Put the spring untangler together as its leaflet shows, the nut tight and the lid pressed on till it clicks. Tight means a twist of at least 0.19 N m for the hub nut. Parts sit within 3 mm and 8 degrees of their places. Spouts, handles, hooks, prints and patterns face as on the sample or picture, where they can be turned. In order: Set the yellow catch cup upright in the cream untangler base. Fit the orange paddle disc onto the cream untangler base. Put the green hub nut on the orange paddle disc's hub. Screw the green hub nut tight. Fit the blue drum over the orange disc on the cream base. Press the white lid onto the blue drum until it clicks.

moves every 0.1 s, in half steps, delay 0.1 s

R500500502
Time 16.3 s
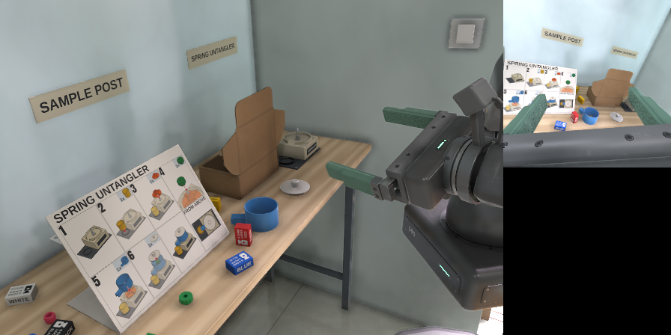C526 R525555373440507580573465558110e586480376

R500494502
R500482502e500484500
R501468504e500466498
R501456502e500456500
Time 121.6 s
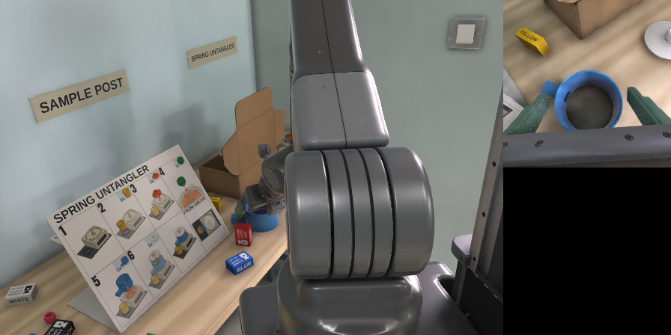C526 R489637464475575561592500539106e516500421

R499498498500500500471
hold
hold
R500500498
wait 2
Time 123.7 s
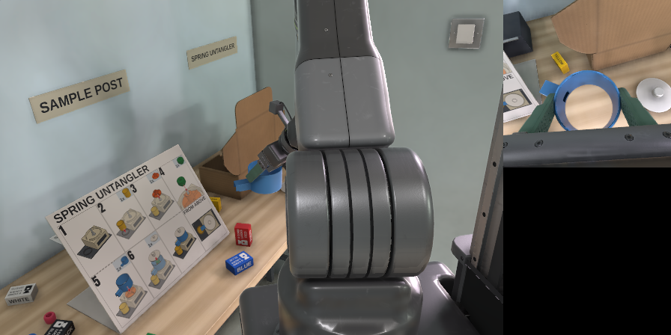C526 R493613470449571549569500572080e518482408

R498496500500498500500
hold
R499500498
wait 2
B498498500
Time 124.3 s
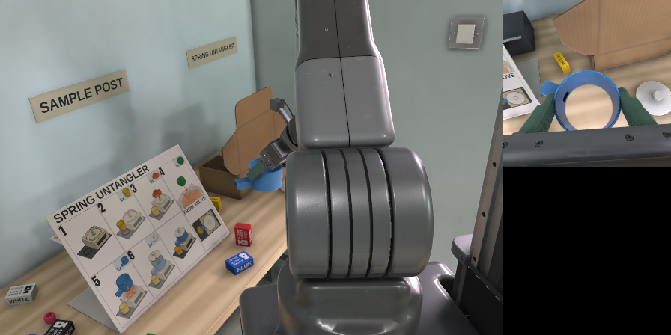C526 R493613470448571548568500573080e518482408

B494493500
B488485500
B482477500
B476470500
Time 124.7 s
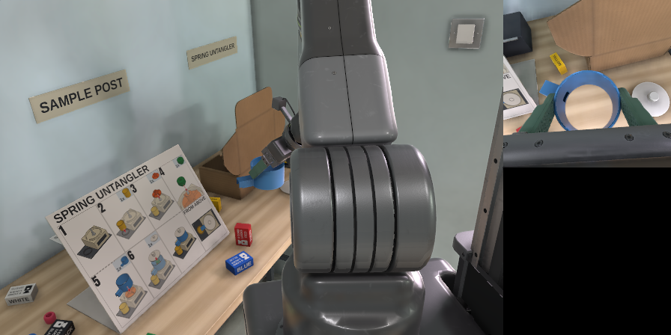C526 R495613474448571548568500573080e522482415

B470464500
B466459500
B463455500
B460451500
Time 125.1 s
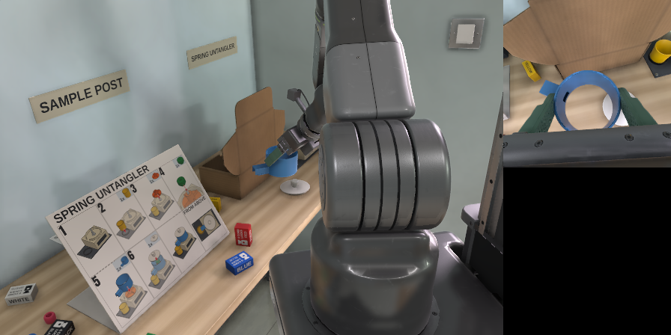C526 R507613493448571548568500573080e534483434

B458449500
B458448500
B458449500
B459451500
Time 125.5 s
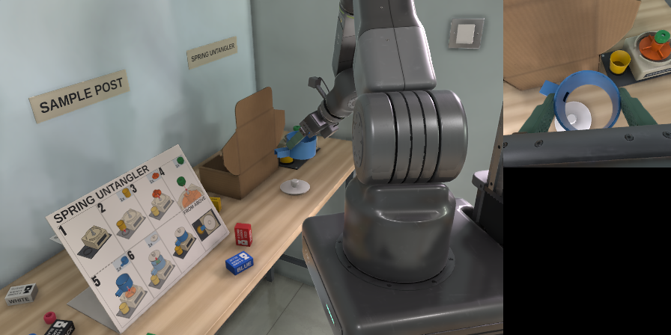C526 R523613518448571548568500573080e550482459

B462453500
B465457500
B469462500
B473468501
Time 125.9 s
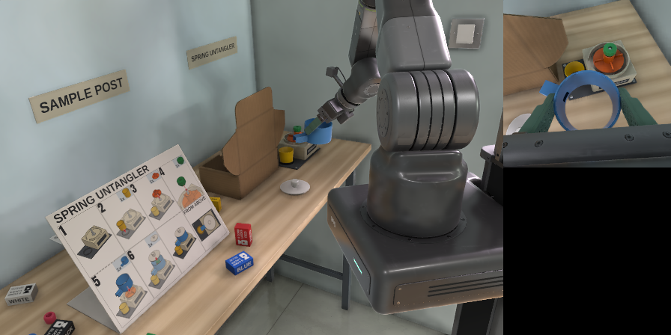C526 R536613540448571548568500573080e563482480

B479474500
B485481500
B491489500
hold
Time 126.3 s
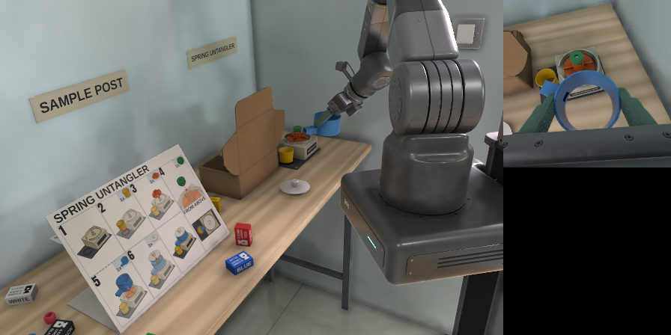C526 R544613551448571548568500573080e569482490

hold
hold
hold
hold
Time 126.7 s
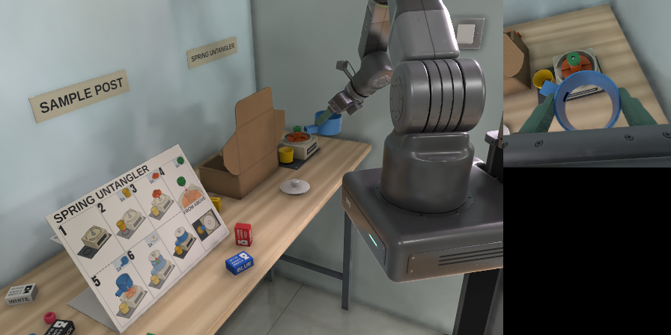C526 R544613551448571548568500573080e569482490

hold
hold
R489492504500490498500
R477486511499478498500
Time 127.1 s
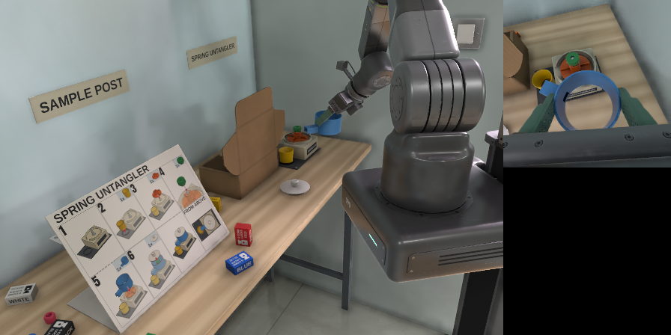C526 R544613551448571548567500574080e569482490

R467482517499472498500
R462482520499468498500
R460484519497466495500
R458488519499466496500
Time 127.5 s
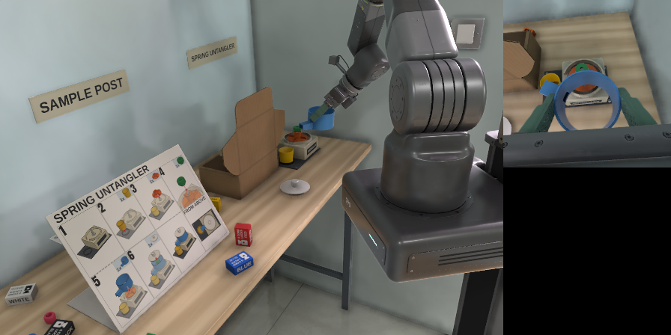C526 R537609556440573534549500587080e564484491

R456492520499466498500
R458496521499468498500
R458500519501468496500
R461502517501472496500
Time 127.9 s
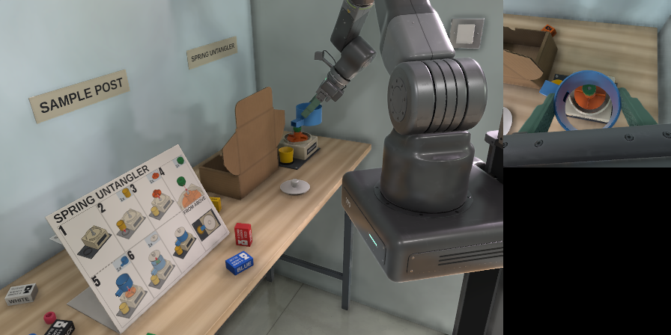C526 R528608561436575517525500597080e558489495

R466510512500478498500
R476518507502486500500
R487514501502492500500
R496504499
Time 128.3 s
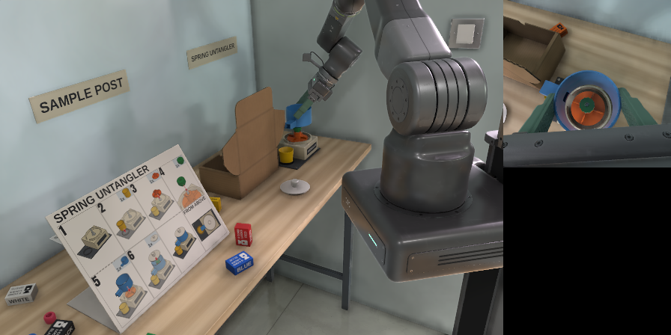C526 R521611563435575507511499599080e555494499

hold
hold
R497506495
R496516491
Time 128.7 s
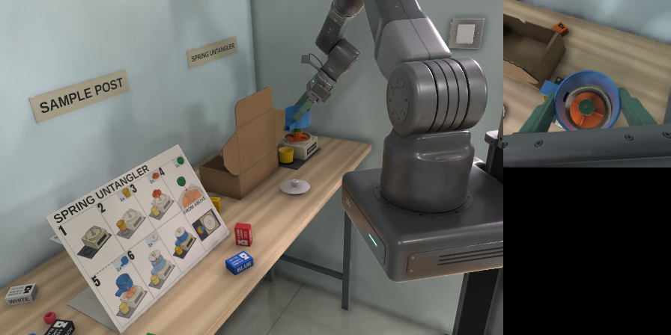C526 R521612563435576507510499600080e555494499

R496530493
R499540496
R499540498
R500532498
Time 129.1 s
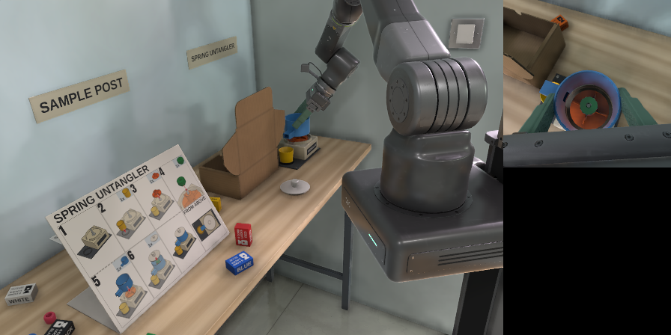C526 R520620562435575507510499600080e554499502

R500524498
R500518498
R499510498
hold
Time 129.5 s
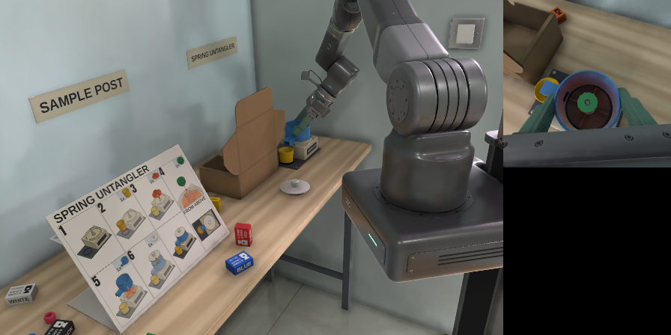C526 R520624562435575507510499600080e554502504

hold
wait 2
R500500498500500500515
hold
hold
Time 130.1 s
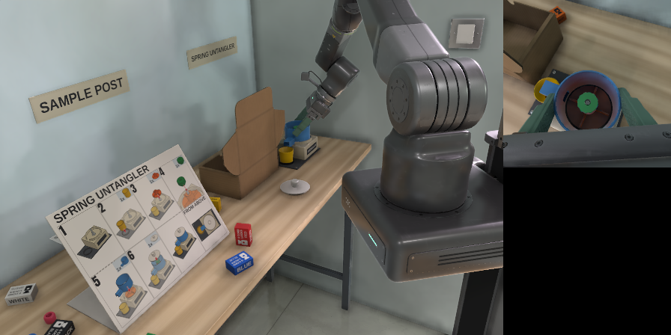C526 R520624562435575507510499599093e554502504

hold
hold
hold
R509466498
R520436493
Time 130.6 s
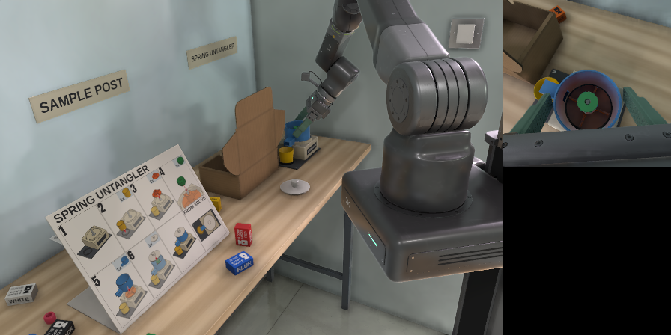C526 R521622562435575507510499600095e555501503

R530426470500500500500
R528436445
R515462419500502500500
R501492402498504500500
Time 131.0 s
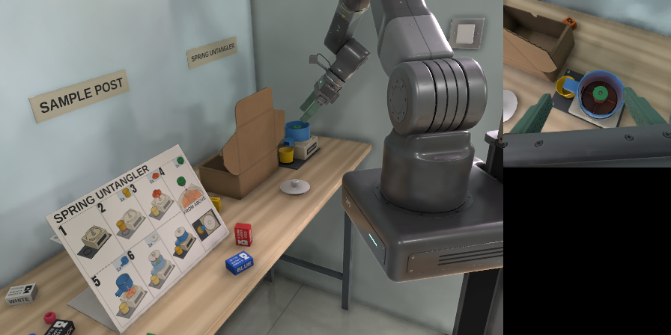C526 R527609551435575508511499599095e558487493

R490510395498506500500
R486514394500508500500
R486518394500508500500
R486522396498508500500
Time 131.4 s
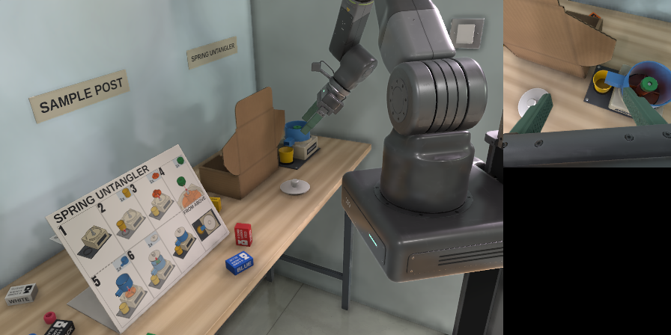C526 R524612528435575512517499599095e557479487

R485528398498510500500
R484532402500510500500
R486542410500512500500
R490552422498512500500
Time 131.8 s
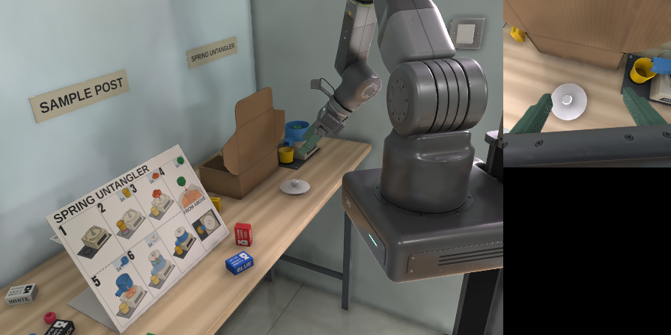C526 R520619507437576517525499597095e556481488

R490552448498508501500
R488544474500504502500
R492526490
R497508495
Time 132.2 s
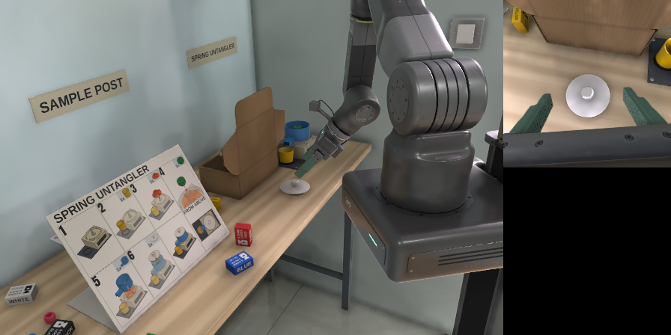C526 R518629500437576519529500596095e556490496

hold
hold
R492514500500508500460
R485530503500516500460
R481540504500514500460
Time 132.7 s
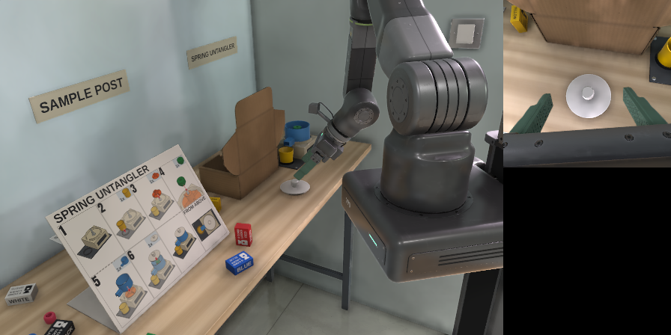C526 R517631500438575522533500594095e556494498

R478542505500506500460
R480536506500502500478
R486526505
R494514501
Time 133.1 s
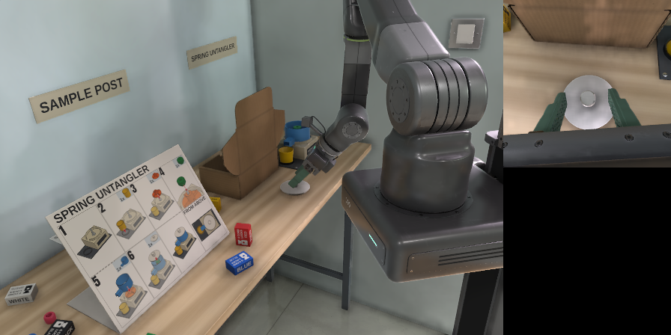C526 R513639502439576524538501593046e552502503

hold
hold
hold
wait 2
R498498500502500500464
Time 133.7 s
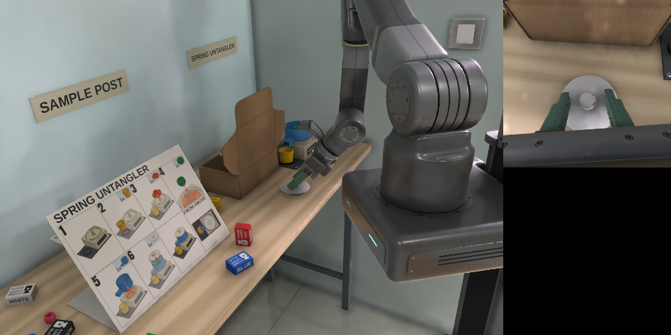C526 R513641502439576524538501593045e552503504

hold
hold
R500500498
hold
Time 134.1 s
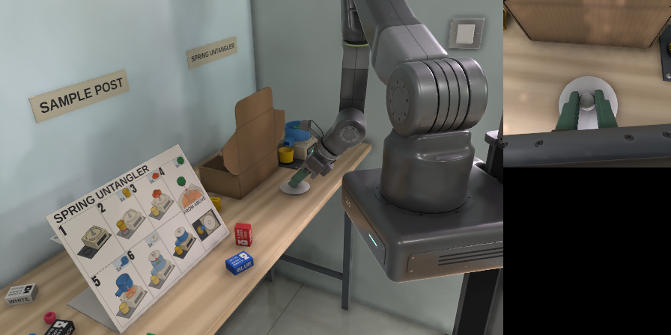C526 R513641502439575525538500593020e552503504

hold
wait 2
R501468502
R504436509500504500500
R515422530500510500500
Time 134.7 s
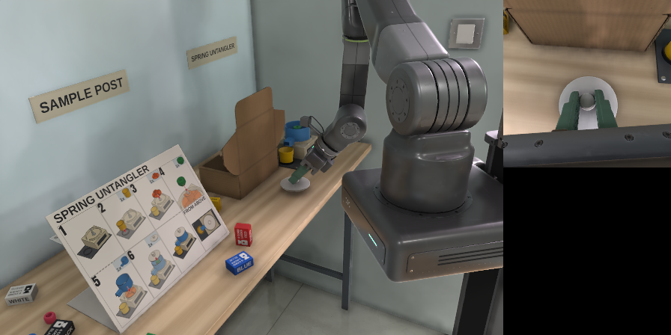C526 R513634504439575526539500592020e552496499

R525424557500516500500
R531430575500518500500
R531438584500518498500
R532444588500518498500
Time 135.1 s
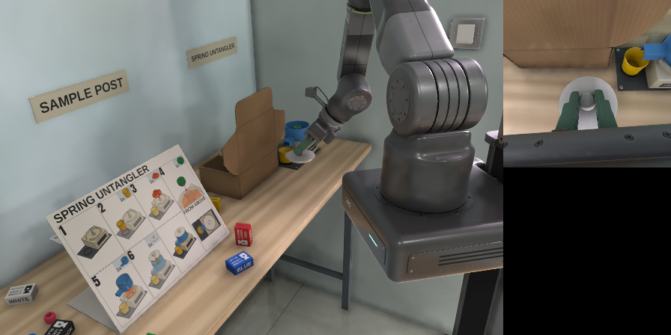C526 R520618519443575533550500587020e555480487

R532450590502516500500
R527456595502514500500
R520462597500514500500
R503470599500514500500
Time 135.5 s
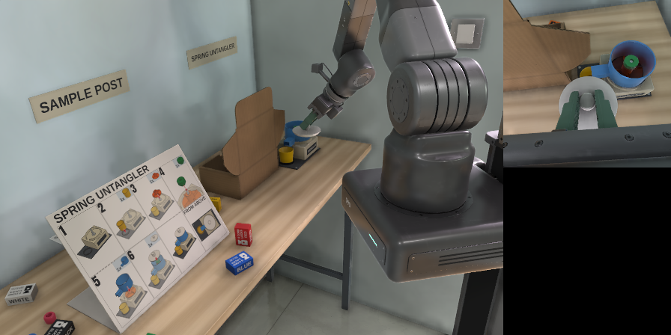C526 R526609540447575539559500581020e557476483

R488482600502514500500
R476500593502512500500
R471516579500510500500
R478530550
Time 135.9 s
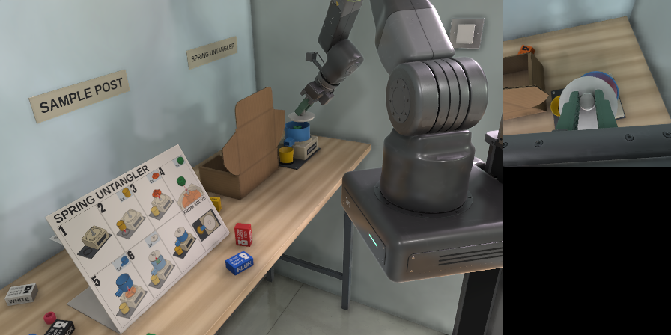C526 R523608561450575543566501575020e552482488

R489536520502504499500
R497524503
hold
hold
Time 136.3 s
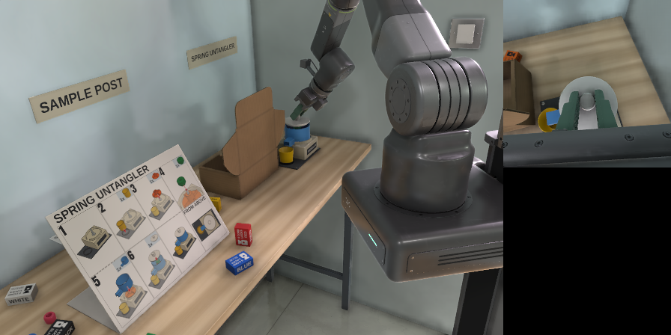C526 R521613564451575545567500574020e551486492

hold
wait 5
R501502496
R501506496
R500508498
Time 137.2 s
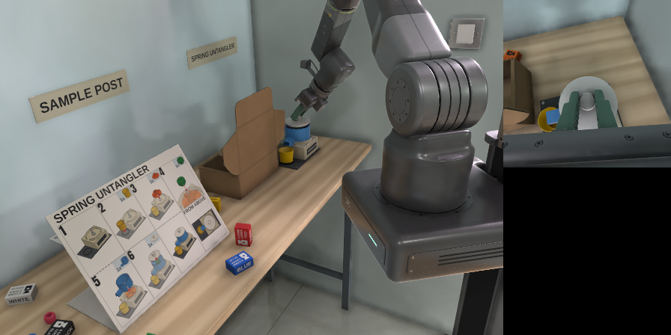C526 R521614563451575545567499574020e551486492

R498510500
R499510498
R499510498
R500510498
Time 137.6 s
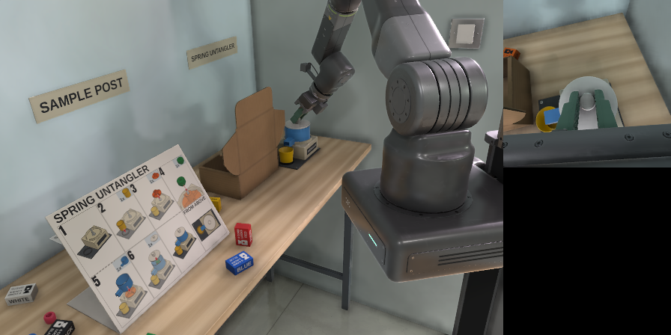C526 R521616563451575545567500574020e551488494

R500512498
R500516498
R499522498
R499526498
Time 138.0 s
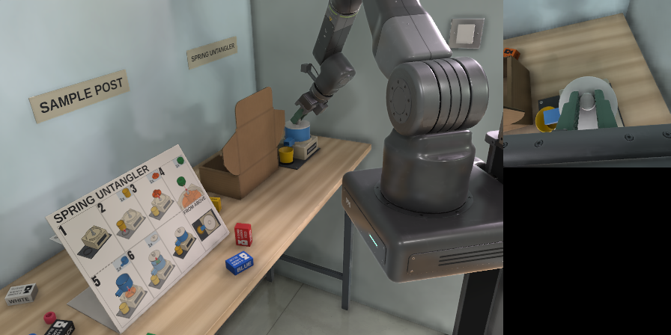C526 R521617563451574545567500574020e551489494

R499530498
R499534498
R499538498
R499544498
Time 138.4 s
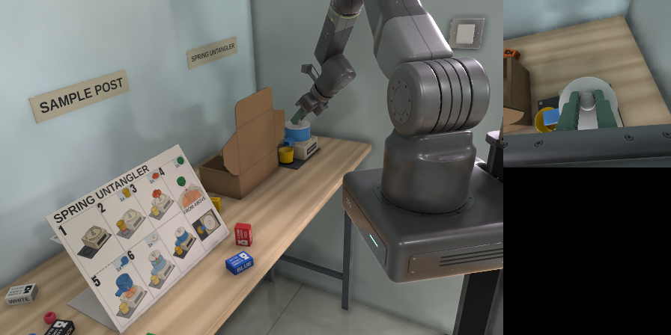C526 R521617564450573546567499574020e552489495

R499548498
R499550498
R498502501500500500500
R497502503
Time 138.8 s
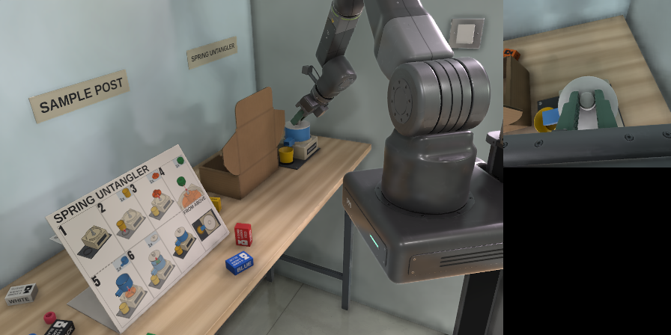C526 R521618564449573546567500574020e552490495

hold
hold
hold
hold
R499498498
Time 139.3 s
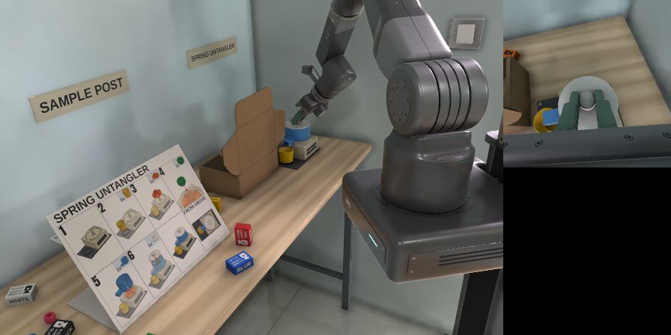C526 R521618564449573546567500574020e552490495

hold
hold
hold
R500500498500500500520
hold
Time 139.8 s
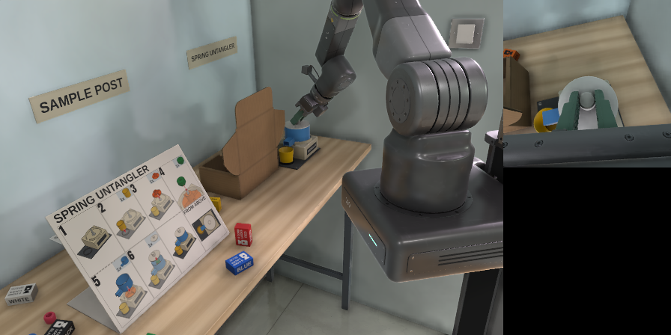C526 R521618564449573546567500574020e552489495

hold
R499500498
hold
hold
R506474493
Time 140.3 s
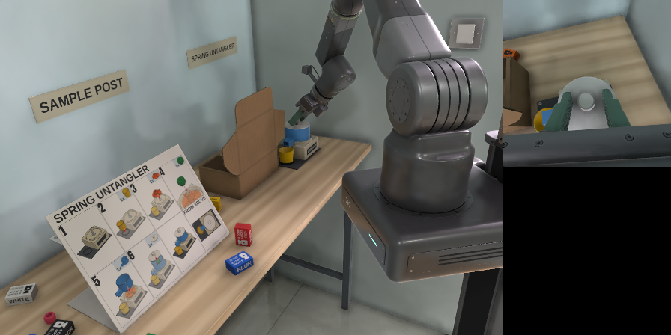C526 R521618564449573546567500574040e552489495

R513448487
R519430482
R519430482
R514442485
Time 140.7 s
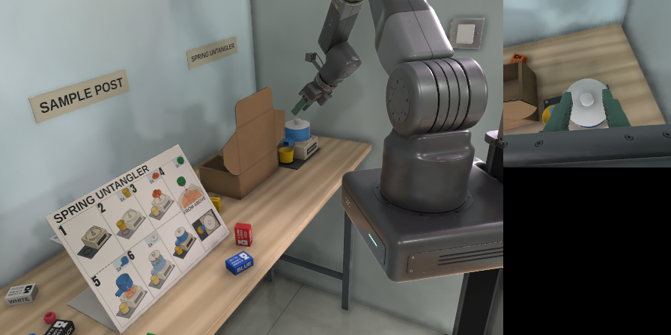C526 R525604561449573546567500574040e554479486

R509460488
R504480493
hold
hold
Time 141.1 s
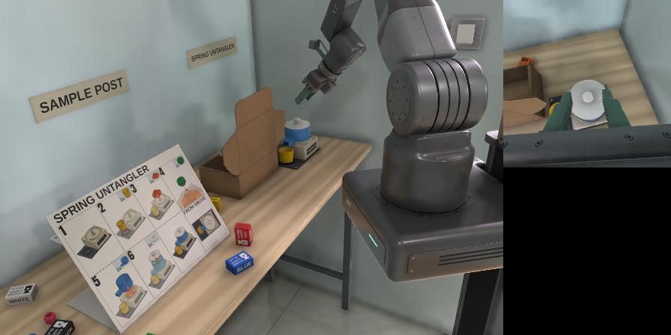C526 R526599559449573546567500574040e555475482

hold
hold
hold
hold
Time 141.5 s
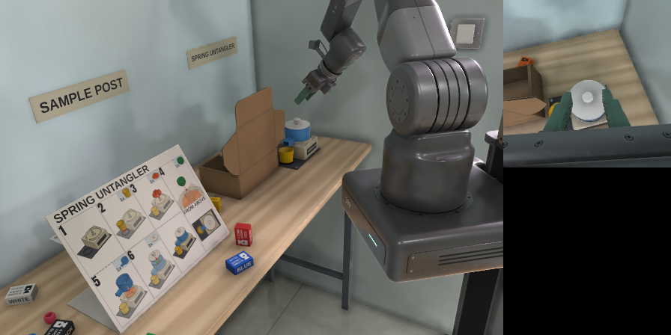C526 R526599559449573546567500574040e555475482

hold
hold
R500498498
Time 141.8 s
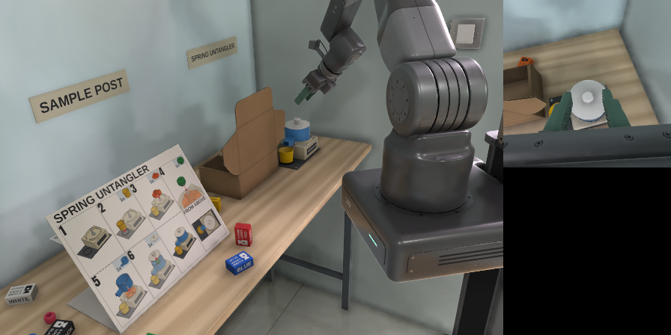C526 R526599559449573546567500574040e555475482

done
